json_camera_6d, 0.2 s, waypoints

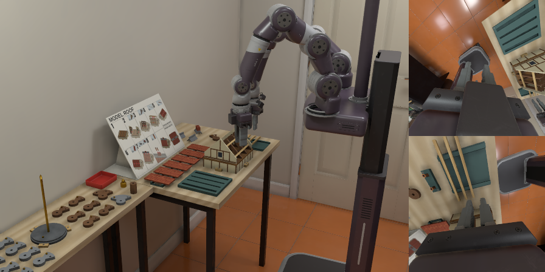R 237 -46 2323, 4 93 36, 86 15 -48, 18. L 141 19 1802, 3 93 38, -35 -34 87, 28. Base. Camera 948, 0 -93 -37
{"right": {"position": [0.237, -0.046, 2.323], "rotation": [0.505, -0.327, 0.799, 0.862, 0.150, -0.484], "gripper": 0.018}, "left": {"position": [0.141, 0.019, 1.802], "rotation": [-0.937, 0.160, -0.311, -0.348, -0.344, 0.872], "gripper": 0.028}, "base": [0.000, 0.000, 0.000]}

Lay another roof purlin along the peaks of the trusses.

{"right": {"position": [0.244, -0.036, 2.353], "rotation": [0.488, -0.232, 0.842, 0.873, 0.132, -0.470], "gripper": 0.018}, "left": {"position": [0.141, 0.019, 1.802], "rotation": [-0.937, 0.160, -0.311, -0.348, -0.343, 0.872], "gripper": 0.028}, "base": [0.000, 0.000, 0.000]}
